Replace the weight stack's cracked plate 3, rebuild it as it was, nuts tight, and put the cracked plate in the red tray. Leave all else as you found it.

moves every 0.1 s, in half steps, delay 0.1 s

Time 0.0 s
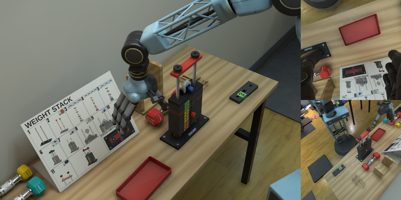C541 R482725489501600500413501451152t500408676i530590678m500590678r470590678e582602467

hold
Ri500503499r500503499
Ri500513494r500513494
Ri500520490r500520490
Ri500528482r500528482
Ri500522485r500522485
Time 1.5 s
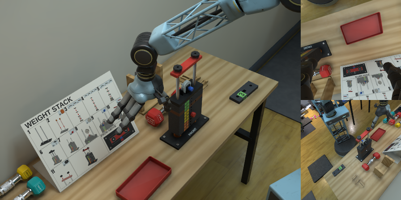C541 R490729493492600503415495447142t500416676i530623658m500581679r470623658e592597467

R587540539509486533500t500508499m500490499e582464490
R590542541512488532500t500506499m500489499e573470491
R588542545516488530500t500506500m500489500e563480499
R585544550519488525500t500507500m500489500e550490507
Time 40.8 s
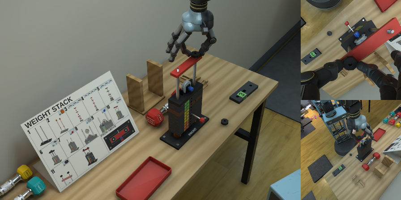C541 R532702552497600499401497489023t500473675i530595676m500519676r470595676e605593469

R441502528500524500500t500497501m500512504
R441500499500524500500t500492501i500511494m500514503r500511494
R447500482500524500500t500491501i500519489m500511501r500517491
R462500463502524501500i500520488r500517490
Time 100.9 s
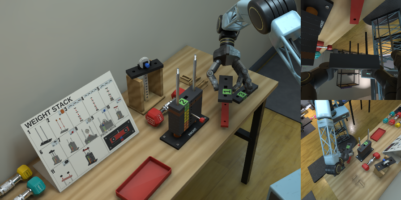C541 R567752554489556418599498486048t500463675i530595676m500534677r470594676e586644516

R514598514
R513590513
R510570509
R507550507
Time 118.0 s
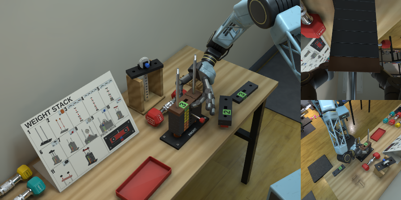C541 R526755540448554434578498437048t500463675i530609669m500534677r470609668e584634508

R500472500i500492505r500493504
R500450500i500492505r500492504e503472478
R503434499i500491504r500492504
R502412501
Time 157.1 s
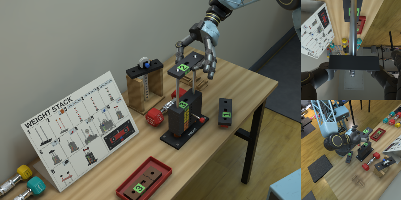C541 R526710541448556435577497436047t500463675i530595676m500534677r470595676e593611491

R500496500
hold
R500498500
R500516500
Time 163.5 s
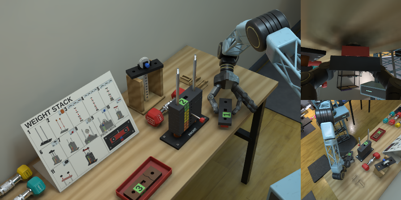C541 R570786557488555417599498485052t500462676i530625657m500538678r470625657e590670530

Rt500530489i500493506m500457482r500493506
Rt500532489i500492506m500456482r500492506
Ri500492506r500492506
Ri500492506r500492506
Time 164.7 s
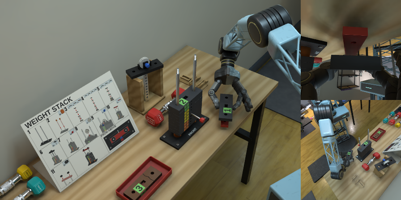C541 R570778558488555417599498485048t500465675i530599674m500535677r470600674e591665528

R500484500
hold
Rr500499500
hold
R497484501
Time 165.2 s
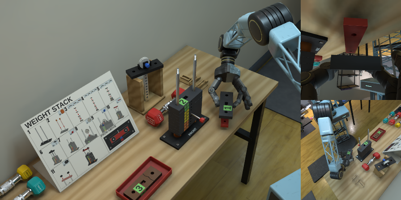C541 R570776558488555417599498485048t500465675i530595676m500535677r470597676e591662528

R494464501500504500500r500498501
R487436501500510500500
R486414500500512500500e503444478
R484398499500514500500
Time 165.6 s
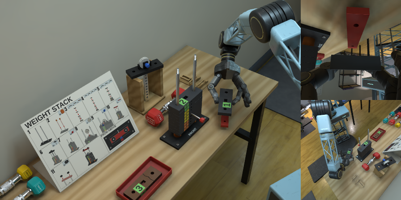C541 R568769558485555418598498481048t500465675i530595676m500536677r470595676e592657526

R482392498500514500500
R485388497498514499500
R486386495497514501500
R484388494499514502500
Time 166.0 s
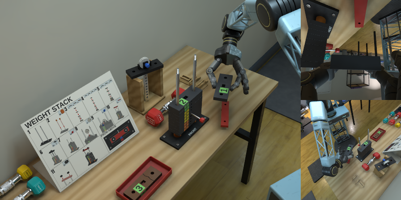C541 R564748557477555420596498471047t500465675i530595676m500536677r470595677e593642519

R486388493500514500500
R482390490498514499500
R479390488499514502500
R473392487499514502500
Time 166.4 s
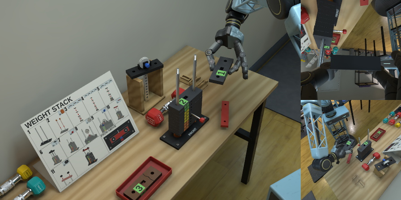C541 R560724556469556423592497461047t500465675i530595676m500536677r470595677e597627510

R470392484500514500500
R459400479498516499500
R446410473497520501500
R436432469499520502500
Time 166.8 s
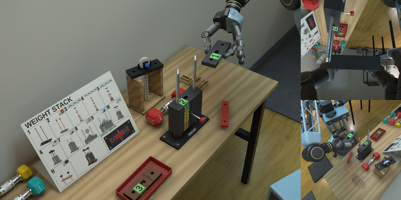C541 R553702552460556427587497450047t500465675i530595676m500536677r470595677e600615499

R430454467500518500500
R425484469500514500500
R422510469499508502500
R430524475499504502500e469506489
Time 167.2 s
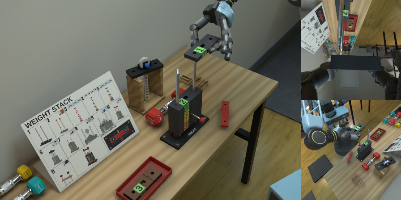C541 R538693545451556433580497439047t500465675i530595676m500536677r470594677e598608489

R446524480
R467514488
hold
R500496500
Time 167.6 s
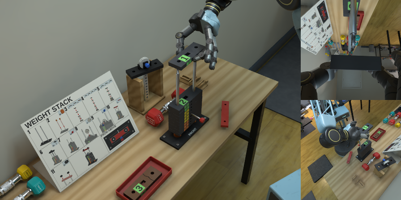C541 R525699541450556434579497438047t500465675i530595676m500536677r470594677e593609488

hold
hold
hold
R504506501
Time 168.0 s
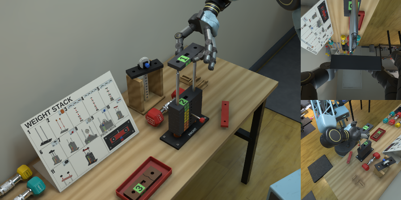C541 R525699541450556434578497438047t500465675i530595676m500536677r470594677e593609488

R504518501502502501500
R502524501
R502522501
R502520501
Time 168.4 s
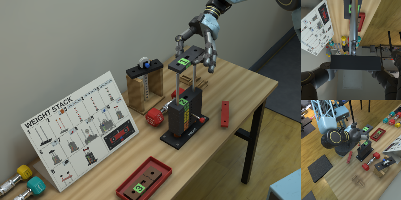C541 R525703541449556435578498437047t500465675i530595676m500536677r470594677e592610489

R502520501
R503520499
R503518499
R502510501
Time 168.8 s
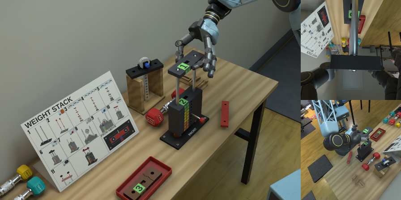C541 R525708541449556434578498437047t500465675i530595676m500536677r470594677e591612491

hold
hold
R503494499
hold
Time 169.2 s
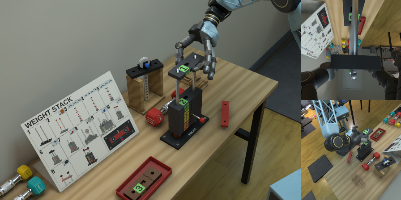C541 R525710541449556435578498437047t500465675i530595676m500536677r470594677e591612491

hold
R502514501
R502536501
R500560500
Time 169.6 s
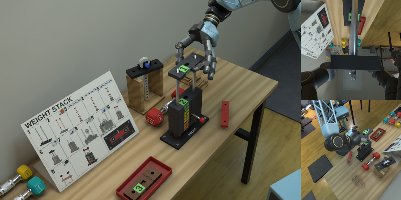C541 R525712541449556435578498437047t500465675i530595676m500536677r470594677e590614492

R500572500
R502580501
R503580502
R503578499e478540526
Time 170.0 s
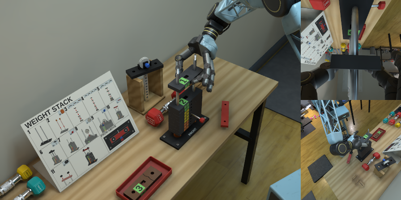C541 R525727541449556434578498438047t500465675i530595676m500536677r470594677e588619497

R501572498
R500556500
R503536502
R504522501
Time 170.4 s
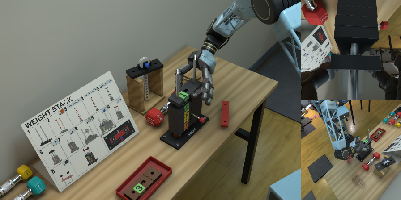C541 R525743541449555434578498438047t500465675i530595676m500536677r470594677e584628502

R501520498t500523493m500465488
Rt500508498m500487497
R500502500t500499500m500500501
R500504500
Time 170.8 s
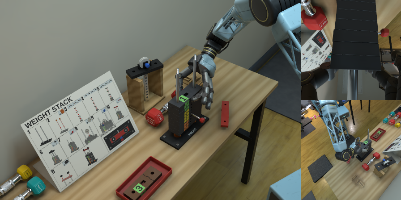C541 R525747541449556434578498437048t500465675i530595676m500536677r470594677e583630504

Rt500499500m500501500
hold
Rt500498500m500501499
Rt500493500i500510495m500504500r500510495
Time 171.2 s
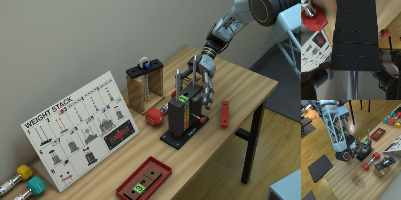C541 R525747541449556434578498437053t500462675i530595676m500539678r470594677e583630504

Rt500492500i500519489m500505500r500517491
Ri500520488m500504500r500521487
Rt500497500i500518488m500501500r500519487
Ri500512492m500499500r500513490
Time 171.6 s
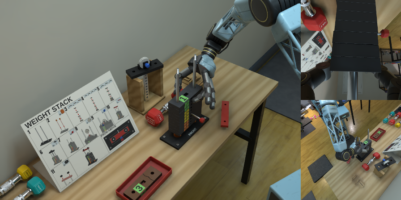C541 R525747541449556434578498437064t500456675i530613666m500543678r470612667e583630504

Ri500509493r500509493
Rr500505496
Ri500502498r500503497
R503498502t500498500i500503497m500502500
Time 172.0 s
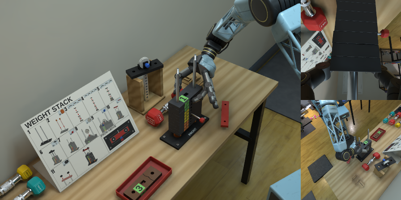C541 R525747541449556434578498437064t500455675i530622660m500542678r470624658e583630504

R514496515t500497500m500503500r500501499
R526494532i500504496r500504496
R543492551
R553488565t500502500i500503497m500498500r500503497
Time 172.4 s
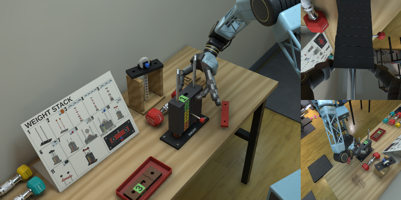C541 R529746545449556434578498438068t500453675i530622660m500545678r470622659e585631506

R555482573500504500500t500504500i500502498m500493499r500502498
R546476579500508500500t500501500i500503497m500499500
R519468583501514503500t500504500i500503497m500494500
R490462587502518504500t500500501i500505496m500502501r500505496
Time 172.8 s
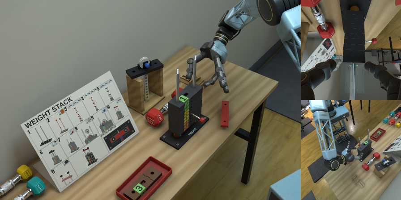C541 R540742562447556437575498434063t500455675i530621660m500541677r470621660e591635512

R463460584501520503500e502524518
R446466577501518503500r500504496
R430476568502518504500i500501499r500501499
R418482561502518504500
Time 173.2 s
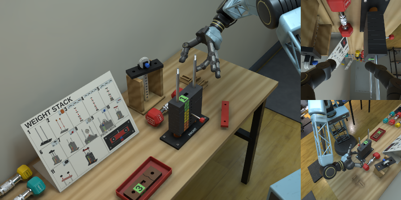C541 R529734581437556445565500424064t500455676i530625657m500542678r470625657e592642518

R409490549502518504500
R403500541502516504500
R405510530502516504500
R412516520501516503500
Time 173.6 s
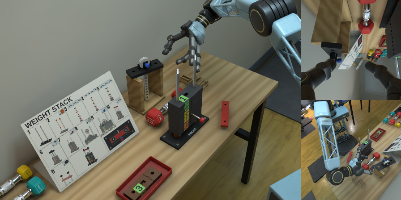C541 R512733590432555452558501419064t500455676i530625657m500543678r470625657e589649520

R429516512501512503500
R447512507502508504500
R472508503502506501500
hold
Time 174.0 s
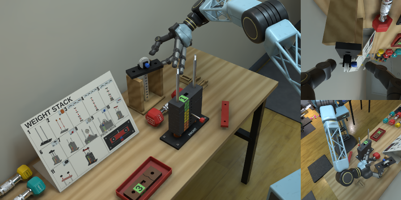C541 R498737593428555457553502415064t500455676i530625657m500543678r470625657e584656521

hold
hold
R486510493e487502494
R471518483e480506491
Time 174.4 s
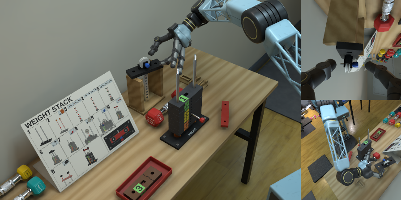C541 R497737593428555458551502414064t500455676i530625657m500543678r470625657e582655520

R460524478e478508490
R460522478e478508490
R467514480
R472508484t500502500m500498500
